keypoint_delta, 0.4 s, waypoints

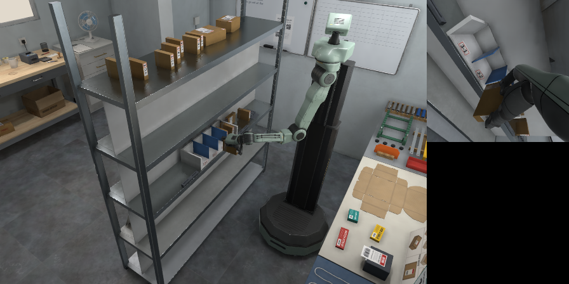R 142 1323 1778, 11 86 50, -86 -17 48, 71, tips 16 4 151, 27 50 77, 4 138 148, -13 45 71. Base. Camera 1440, 0 58 81, 100 -1 0

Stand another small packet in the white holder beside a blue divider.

R375514578490497506518501495t500511501i500499501m501491503r500500501 B500500500
